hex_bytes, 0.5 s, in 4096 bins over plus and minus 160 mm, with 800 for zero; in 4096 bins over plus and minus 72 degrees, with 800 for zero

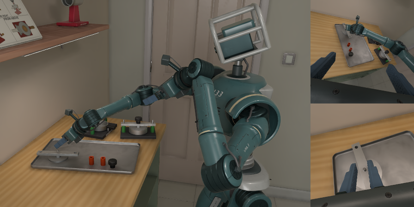R -403 660 1294, -74 67 12, 16 0 99, 23. L 20 328 1045, -58 54 61, 57 -26 78, 110. Base. Camera 737, 1 33 94, 100 -4 0

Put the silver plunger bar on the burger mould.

76880A8F77FC7FD7FACB2800800800800800800000800800800
